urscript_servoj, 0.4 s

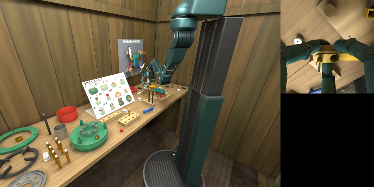R joints 84 28 85 33 -89 130, 188 -475 912, 0 1 -100, -89 46 0, 26, tips 0 -21 152, 18 10 152, -19 11 152. Torso joints 721. Base. Camera 364 717 1352, -8 -91 -40, -100 9 1
servoj([1.4702, 0.4929, 1.4856, 0.5712, -1.5579, 2.2713])
rq_move(210)
set_thumb([0.000, -0.021, 0.152])
set_index([0.018, 0.010, 0.152])
set_middle([-0.019, 0.011, 0.152])
set_torso([0.721])
set_base([0.000, 0.000, 0.0000])

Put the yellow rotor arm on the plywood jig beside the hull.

servoj([1.5285, 0.6127, 1.1019, 0.5910, -1.3329, 2.1166])
rq_move(236)
set_thumb([-0.001, -0.015, 0.150])
set_index([0.007, 0.008, 0.148])
set_middle([-0.007, 0.003, 0.146])
set_base([0.000, 0.000, 0.0001])
